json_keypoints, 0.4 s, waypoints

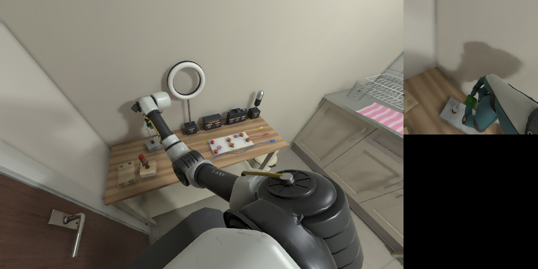R 665 -128 181, -1 25 -97, 100 4 0, 13, tips 17 26 107, 17 65 108, 6 44 63, -10 42 56, -22 42 52. Base. Head -36 47. Camera 57 -49 697, 55 -40 -74, -59 -81 0
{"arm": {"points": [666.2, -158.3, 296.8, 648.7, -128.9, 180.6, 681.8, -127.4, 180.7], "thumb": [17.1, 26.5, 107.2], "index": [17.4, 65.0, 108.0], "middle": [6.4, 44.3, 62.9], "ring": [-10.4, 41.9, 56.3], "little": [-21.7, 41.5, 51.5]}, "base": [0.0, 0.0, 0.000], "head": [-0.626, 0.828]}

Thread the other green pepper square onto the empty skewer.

{"arm": {"points": [673.9, -140.9, 291.0, 662.3, -111.1, 174.9, 682.3, -109.8, 175.0], "thumb": [17.4, 32.3, 104.4], "index": [18.4, 57.3, 104.8], "middle": [6.4, 44.3, 62.8], "ring": [-10.1, 41.8, 56.5], "little": [-21.0, 40.7, 52.3]}}
